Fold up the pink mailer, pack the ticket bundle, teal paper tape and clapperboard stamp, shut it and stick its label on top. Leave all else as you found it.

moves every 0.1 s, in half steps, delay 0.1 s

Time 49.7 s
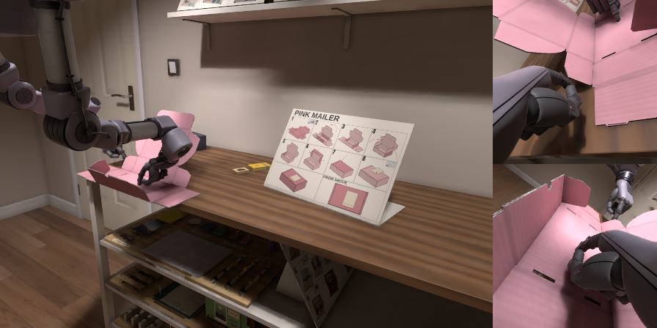C516 R422601513491599509426488566000t533578594i527614620m505541564r489537559l473536554e402533433 L364597581514599497403514520000t533422594i526390621m505460564r489462558l473464554e315522519

L497500501
Ri499493502 L494500504
Ri499493503
hold
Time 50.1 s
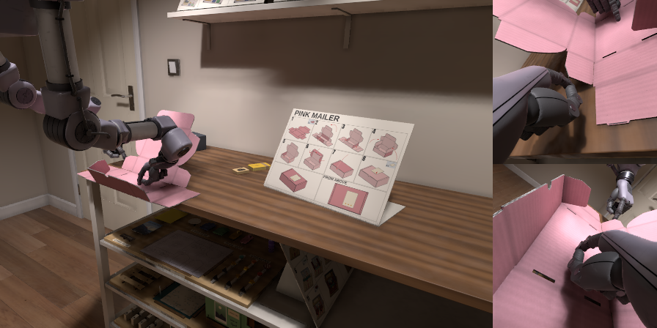C516 R422601513491599509426488566000t533578594i527613620m505541564r489537559l473536554e402533433 L363597582514599497403514520000t533422594i526390621m505460564r489462558l473464554e315522520

Ri499493503
Ri499491503
L504504495
Ri499490504 L518510485500502500500
L529516476500504500500
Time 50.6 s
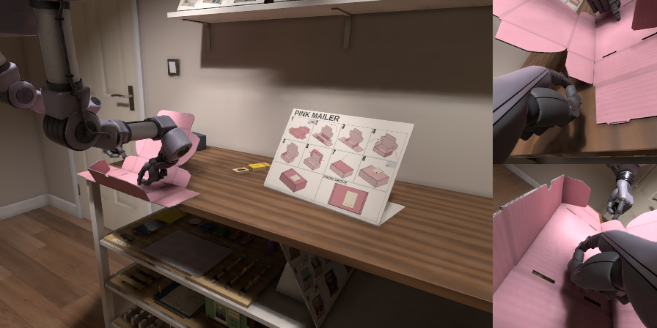C516 R422601513491599509426487566000t533578594i527612620m505541564r489537559l473536554e402533433 L364597582514599497403514520000t533422594i526390621m505460564r489462558l473464554e315522520

L532518473502506501500
Ri499490504 L523510474502510501500
L497494478500518500500
L477480480500518500500
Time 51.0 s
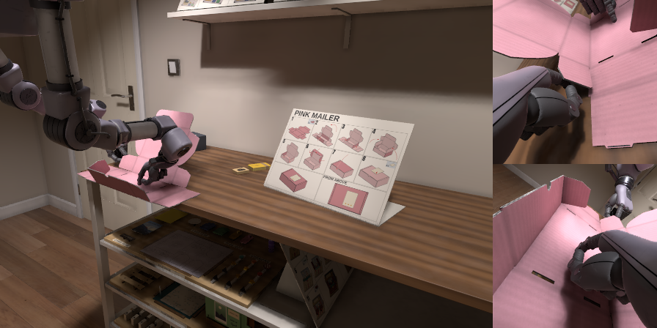C516 R422601513491599509426487566000t533578594i527612621m505541564r489537559l473536554e402533433 L370600577513599497404514524000t533422594i526390621m505460564r489462558l473464554e320523517

Ri499488504 L474474470
Ri499489503 L482474454500498500500
L489476444498486499500
L501480441498478499500
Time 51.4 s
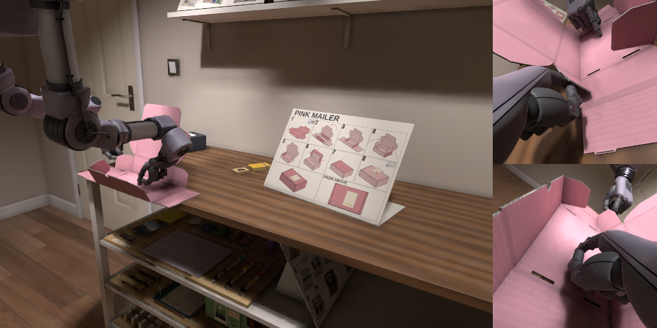C516 R421601514490599509426487566000t533578594i527611621m505541564r489537559l473536554e402533433 L366594569513599497405513529000t533422594i526390621m505460564r489462558l473464554e311529506

L511484441498476499500
Ri499489503 L523490444500478500500i500499500
L532496449500476500500
Ri499489504 L541504459500478500500
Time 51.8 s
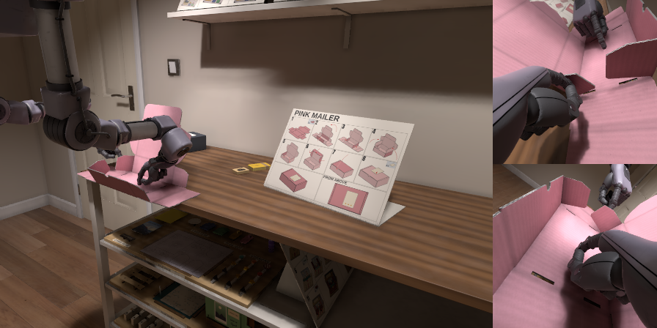C516 R421601514490599509426487566000t533578594i527611621m505541564r489537559l473536554e402533433 L369591558513599498402513514000t533422594i526391622m505460564r489462558l473464554e309532493

Ri499488504 L545510471500484500500i500498499
L547516486500490500500
L545522498
L537520508i500498499
